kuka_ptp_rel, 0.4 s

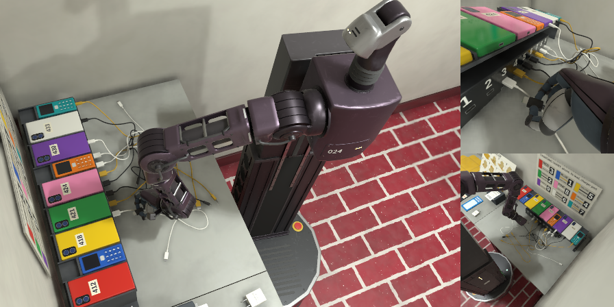R joints -14 74 -71 96 33 -65 -130, 9 -502 36, 12 -43 -89, -96 -27 1, 6, tips 15 25 91, 15 49 92, 5 38 53, -9 35 47, -18 35 43. Torso joints 841. Base. Camera 669 -551 1450, -49 22 -84, 22 97 12

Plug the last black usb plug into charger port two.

PTP_REL {A1 4.23, A2 -3.32, A3 2.48, A4 -13.12, A5 10.00, A6 1.06, A7 -7.62}
GRIP(0.0)
